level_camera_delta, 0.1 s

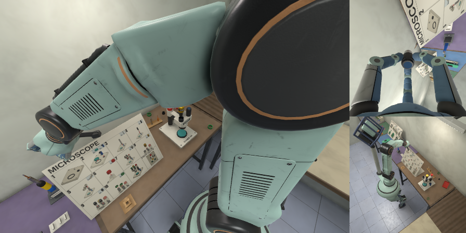R -386 377 229, -68 72 15, -10 11 -99, 23, tips 0 -19 146, 18 10 146, -17 10 146. Base. Camera 1543, 0 72 70, 100 0 0

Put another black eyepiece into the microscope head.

R545501532500511499485t500510496i488493494m513493493
